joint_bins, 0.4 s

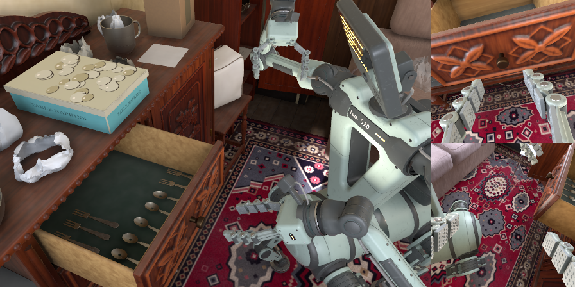R joints 21 73 49 138 -41 94 5, 266 -210 978, 35 70 -63, 90 -43 2, 116. L joints 51 56 -28 131 -106 70 17, 534 109 871, 60 -60 -54, -71 -71 0, 62. Torso joints 166. Camera 737 487 1487, -27 -69 -67, -93 37 0

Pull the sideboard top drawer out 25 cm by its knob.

128 128 128 128 128 128 128 255 128 128 128 128 128 128 128 136 128
